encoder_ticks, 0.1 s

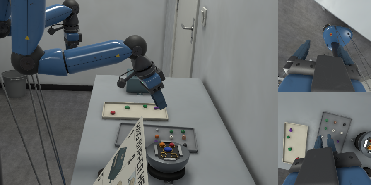R joints 9 -12 114 4 -76 -9, 457 -259 980, 45 -1 -89, 0 -100 1, 19. L joints 22 -25 129 0 -104 -22, 263 288 982, 0 0 -100, 0 -100 0, 94. Torso joints 845. Base. Camera -38 -1316 1486, 34 86 -37, 94 -35 5
2147,1913,3349,2088,1185,1946,19,2294,1761,3516,2048,867,1803,94,845,0,0,2048

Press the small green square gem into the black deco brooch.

2056,1923,3322,2081,1208,1978,19,2294,1762,3516,2048,867,1802,94,845,0,0,2048
